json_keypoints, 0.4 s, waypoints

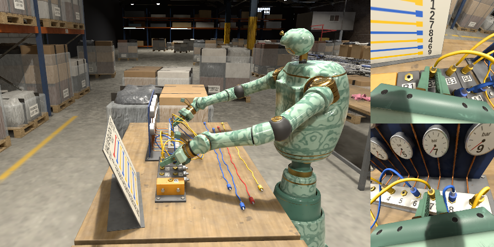R 688 -299 90, 77 29 -56, 35 -94 0, 15. L 732 284 90, 80 -27 -54, -31 -95 2, 15. Base. Camera 688 1447 610, -4 -96 -28, -100 4 1
{"right": {"points": [595.4, -334.4, 156.8, 682.1, -282.7, 89.6, 694.5, -315.7, 89.5]}, "left": {"points": [636.5, 317.1, 154.7, 726.6, 267.7, 90.3, 737.6, 301.1, 89.7]}, "base": [0.0, 0.0, 0.000]}

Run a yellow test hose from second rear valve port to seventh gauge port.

{"right": {"points": [597.1, -333.9, 140.1, 685.8, -289.4, 71.8, 692.9, -308.3, 71.7]}, "left": {"points": [638.0, 316.7, 137.7, 729.5, 274.7, 71.6, 735.8, 293.9, 71.2]}}
